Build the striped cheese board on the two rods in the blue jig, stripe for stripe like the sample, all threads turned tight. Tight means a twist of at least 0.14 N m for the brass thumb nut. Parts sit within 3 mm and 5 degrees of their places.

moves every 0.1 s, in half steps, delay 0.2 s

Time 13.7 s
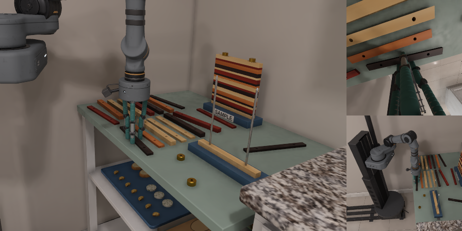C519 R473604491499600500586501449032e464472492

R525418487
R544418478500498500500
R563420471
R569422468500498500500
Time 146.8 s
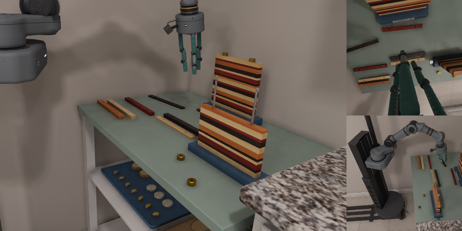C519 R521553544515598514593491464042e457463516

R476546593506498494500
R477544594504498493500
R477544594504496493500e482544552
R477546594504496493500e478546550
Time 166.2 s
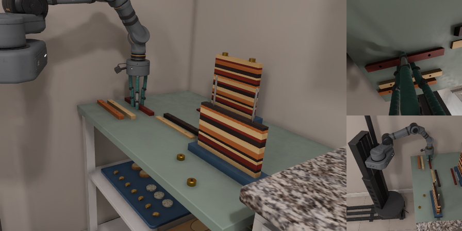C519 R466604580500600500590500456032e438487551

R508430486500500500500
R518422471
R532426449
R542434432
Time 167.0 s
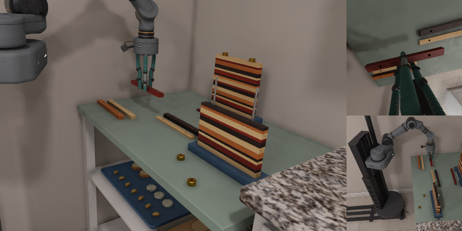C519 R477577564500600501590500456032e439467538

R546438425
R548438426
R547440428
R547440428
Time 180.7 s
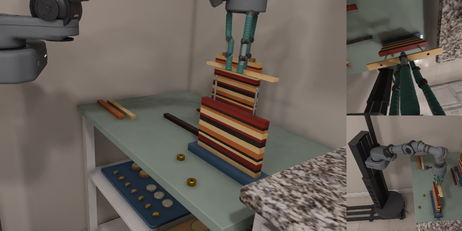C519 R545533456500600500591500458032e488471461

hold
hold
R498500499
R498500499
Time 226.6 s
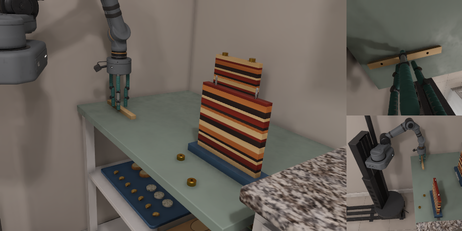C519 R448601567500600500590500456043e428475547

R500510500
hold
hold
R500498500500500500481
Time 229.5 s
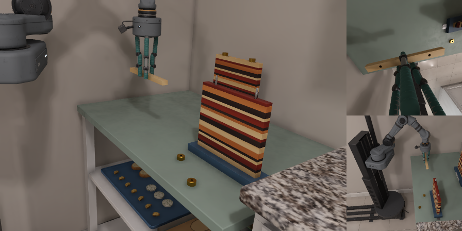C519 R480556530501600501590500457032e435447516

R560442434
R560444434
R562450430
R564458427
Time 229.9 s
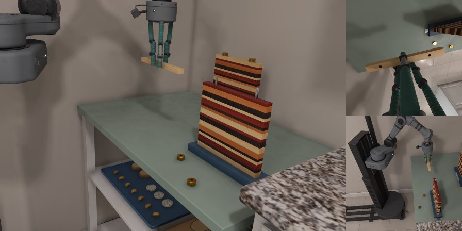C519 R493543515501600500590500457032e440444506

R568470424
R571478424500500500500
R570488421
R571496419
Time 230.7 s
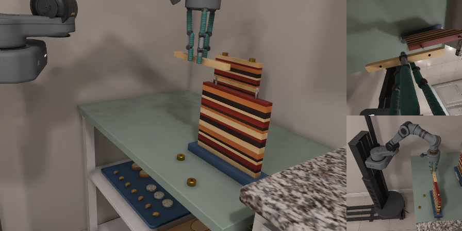C519 R523533481500600500590500457032e463450485

R571500419
R569500423501500498490
R557500439
R540500459
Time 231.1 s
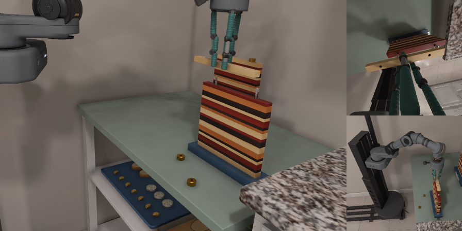C519 R538533464500600500591500457032e478460471

R519498481
hold
hold
hold
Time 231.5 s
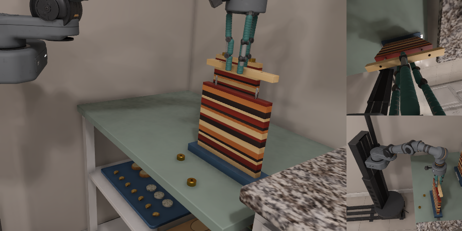C519 R545533456500600501591500458032e487470461

R496512495
R491526492499500502500
R491528495e493500512
R497524501
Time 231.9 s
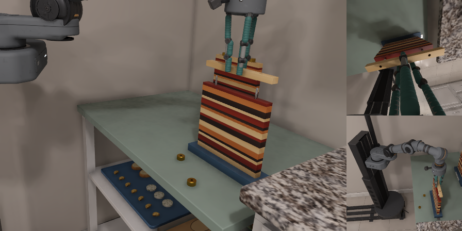C519 R545535455500600501591500457032e487469461

R500524500
R500526500
R500524500
R500518500
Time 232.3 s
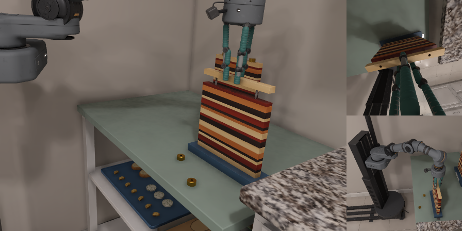C519 R544541455500600500590500457032e486469463

hold
R500502500
hold
hold
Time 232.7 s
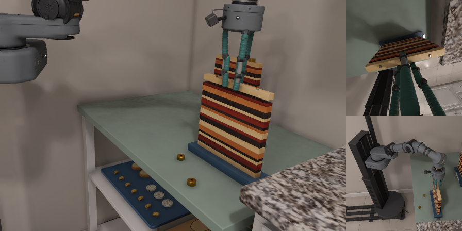C519 R544544455500600500591500458032e486470464

R500506500
R500514500
hold
hold
hold
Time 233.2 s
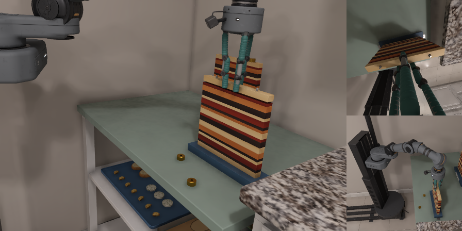C519 R544546455500600500591500458032e486471464

R500500500500500500510
hold
hold
hold
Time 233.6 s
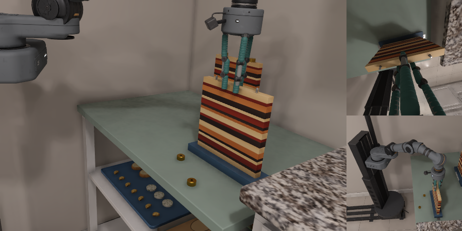C519 R544546455500600500591500457035e486471464

hold
hold
R500478500
R496454502499500497500
R474442505
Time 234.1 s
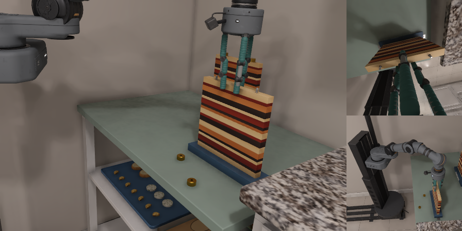C519 R544546455500600500591500457042e486471464

R447446514
R424478521
R411518523
R412546521501500503500
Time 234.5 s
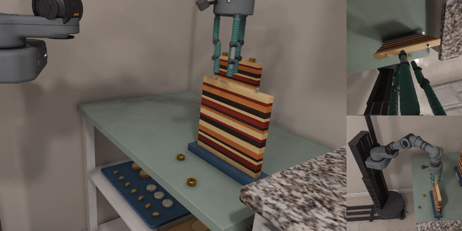C519 R537535457502600500591498458042e479461466

R422560520e450484532
R437572515
R450580512
R470584507
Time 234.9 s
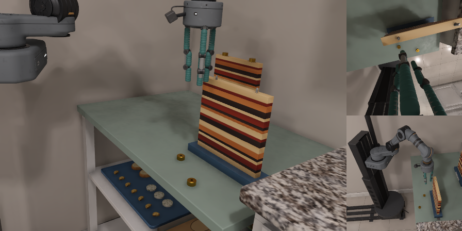C519 R519546461501600500591499458042e465452474

R485584502
R494584501
R497584501
R499582502
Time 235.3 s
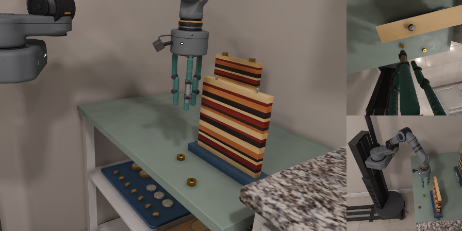C519 R513564462500600500590500457042e465456476

R500582500
R500582500
R501580498e519558495
R500566500
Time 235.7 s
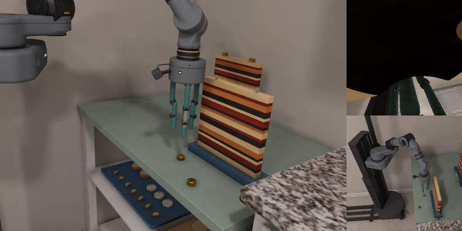C519 R512583463500600500590500457042e471467474

R499548502
R500524500
hold
hold
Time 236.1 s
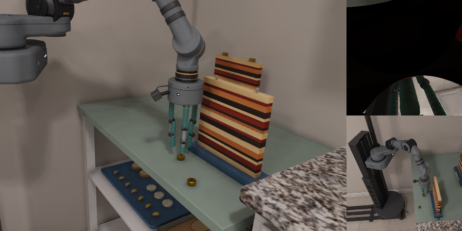C519 R512596463500600500591500457042e475477473

hold
R500518500
R501536498
R503536499
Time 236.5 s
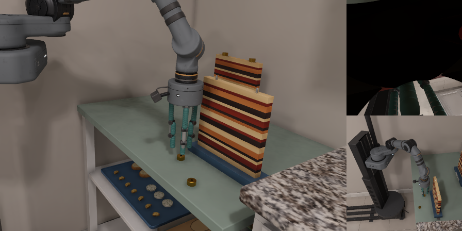C519 R513597462501600500590499457042e475478473

R502526501500498500500
R499514502
R500504500500500500500
hold
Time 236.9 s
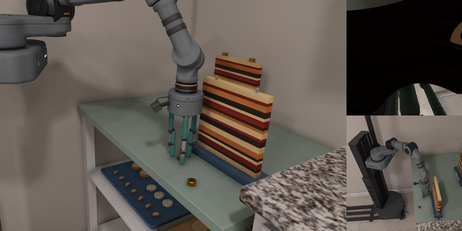C519 R513604462500600500591500458042e478483472

R500500500500500500476
hold
hold
hold
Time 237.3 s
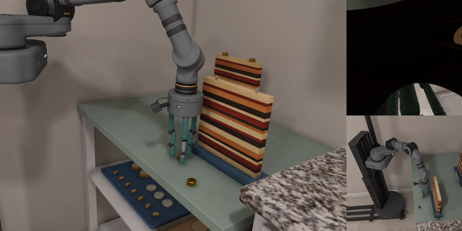C519 R513604462500600500591500458038e478484472

hold
hold
hold
R500500500500500500493
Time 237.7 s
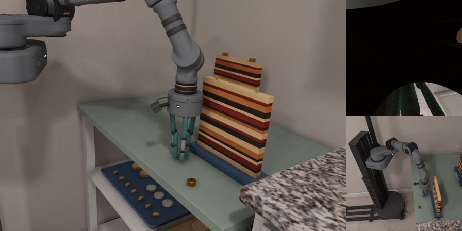C519 R513604462500600500591500458023e478484472

R500500500500500500504
hold
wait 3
R500478500
R500452500
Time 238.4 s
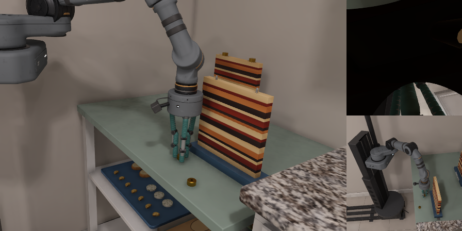C519 R513604462500600500591500458022e478484472

R500432500
R500422500
R500416500
R500416500
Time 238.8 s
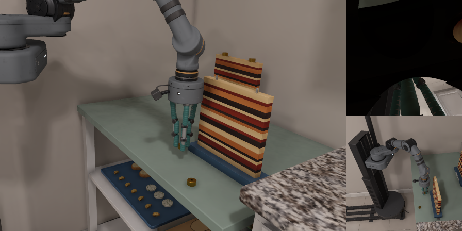C519 R513592462501600500591499458022e475477473

R500418500
R500418500
R498416499
R500416500
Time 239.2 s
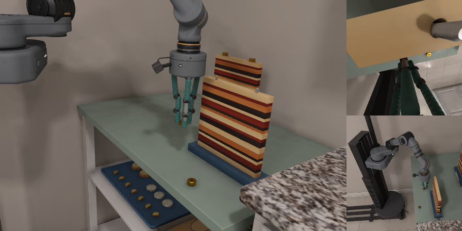C519 R513574462501600500591499458022e469464475

R501416498
R504418500
R513416506500488500500e483478508
R524416510500476500500
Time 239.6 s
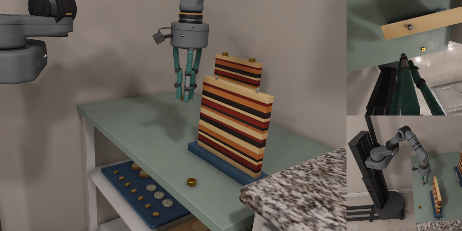C519 R513555462501600500591499458022e463454476

R541424518499470502500
R558438524501466503500
R571462530502464501500
R578482534501466498500
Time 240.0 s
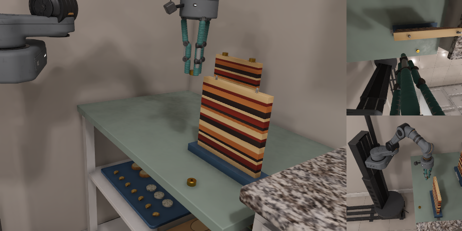C519 R519537466500600499597500475022e462450477

R568494530501474498500
R549500523501484498500
R526502511
hold
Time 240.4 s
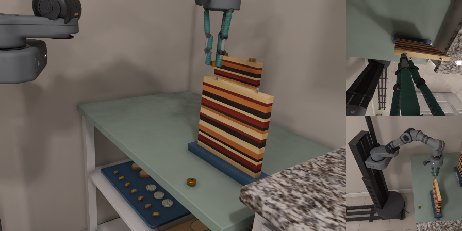C519 R534533472499600500600501497022e474456476

hold
hold
hold
R499504497
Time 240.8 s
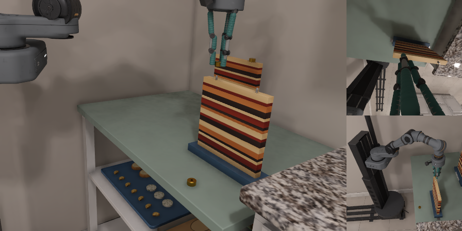C519 R536533473500600500600500498022e477459476

R498508496
R496508495
R497508493
R497510493
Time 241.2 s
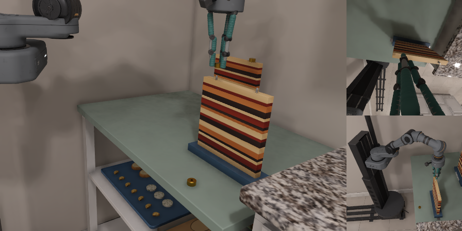C519 R535534472500600500600500498022e477459476

R499510494
R498510496
R498510496
R498510499
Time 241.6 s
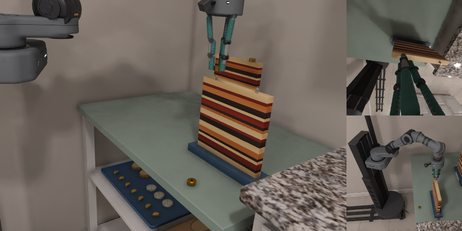C519 R535536471500600500600500498022e476458475

R500510500
R502512501
R502512501
R499510502
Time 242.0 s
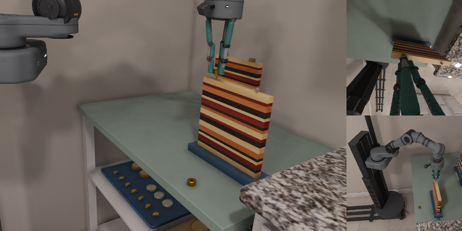C519 R535539471500600500600500498022e476459475

R498508499
R500506500
R500506500
R500504500
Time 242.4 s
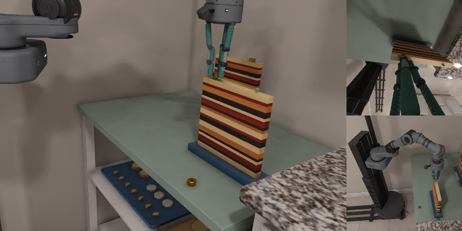C519 R535541471500600500600500499022e476459476

R500500500
hold
hold
hold
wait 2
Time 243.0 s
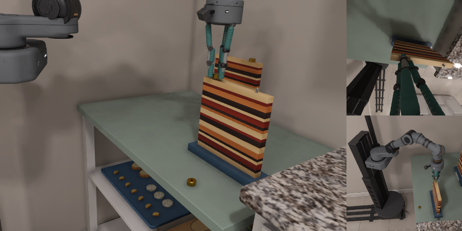C519 R535541471500600500600500498022e477460476

R499500502500544500500
R499500502500588500500
R499500502500602500500
R500500500500604500500
R500500500500606500500
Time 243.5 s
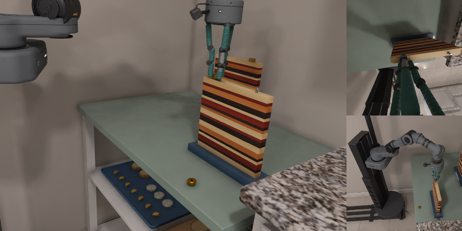C519 R535541471500600500590500457022e476460476

R500500500500604500500e500518507
R500500500500604500500
R500500500500604500500
R500500500500604500500
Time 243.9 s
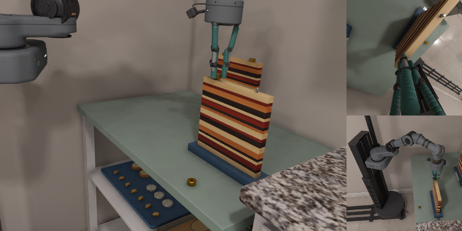C519 R535541471500600500532500405022e476463478

R500500500500604500500
R500500500499604502500
R500500500499604502500e501522506
R500500500500604500500
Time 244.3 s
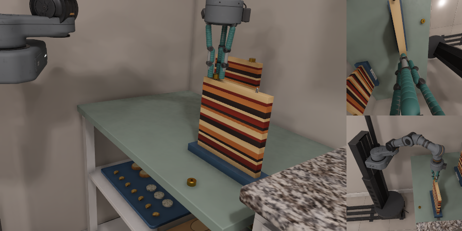C519 R535541471500600500455500411022e476466479

R500500500498606499500
R501500498498606499500
R501500498498604499500
R501500498497604501500e501526506
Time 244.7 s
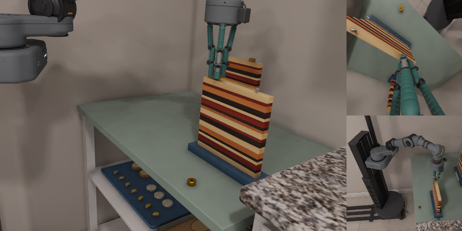C519 R535541471500600500404500471022e477470480

R501500498497604501500
R500500500498604499500
R498500499498604499500
R500500500500604500500
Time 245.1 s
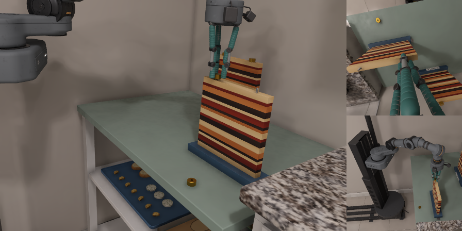C519 R535541471500600500412500548022e477475480

R500500500500604500500
R500500500497604501500e508524502
R500500500497598501500
R500500500500560500500
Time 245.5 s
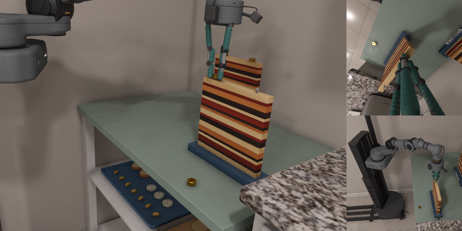C519 R535541471500600500473500596022e477478480

R500500500500520500500
hold
R500500500500500500500
hold
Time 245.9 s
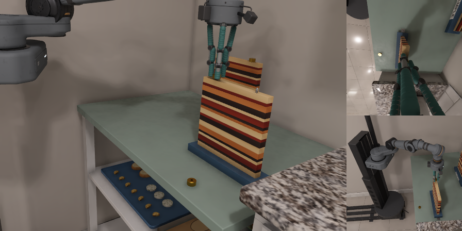C519 R535541471500600500510500600022e478482480

R500502500500500500510
R500502500500500500508
hold
hold
hold
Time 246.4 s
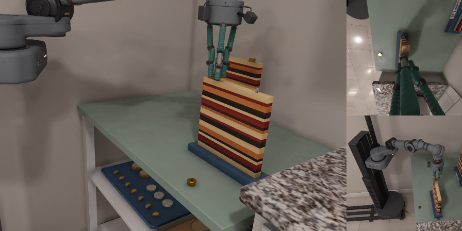C519 R535542471500600500510500599029e478482480

R500498500500468500500
R500500500502422501500
R500500500502398501500
R500500500500392500500
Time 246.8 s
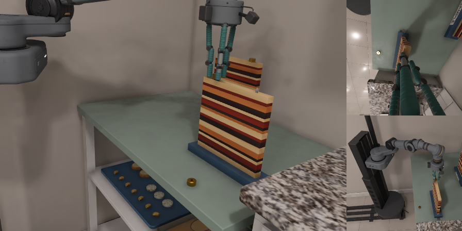C519 R535542471500600500492500600030e478481480

R500498500500390500500e494480501
R499498502500390500500
R500500500502392501500
R501500498502392501500
